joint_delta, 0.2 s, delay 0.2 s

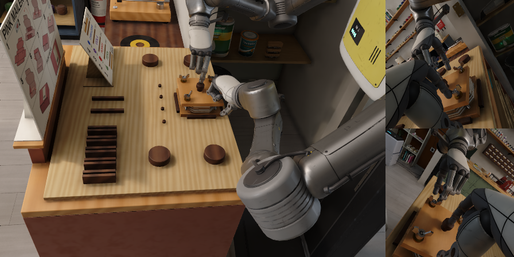R joints 10 43 -12 121 87 -82 -51, 461 -224 103, 0 19 -98, -1 98 19, 33, tips 13 17 134, 16 85 135, 7 48 81, -11 43 71. L joints 54 34 -102 120 -14 -43 78, 406 -109 87, 15 -30 -94, -42 84 -34, 30, tips 13 -17 135, 16 -78 135, 7 -47 80, -11 -44 71. Torso joints 820. Base. Camera 581 687 735, -10 -72 -69, -99 3 11

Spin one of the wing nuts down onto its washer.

R500500495501491499504499t499500500i501497500m500500499r500500500 L500471500492506479500504t500500500i499492501m500500500r500500499 T499
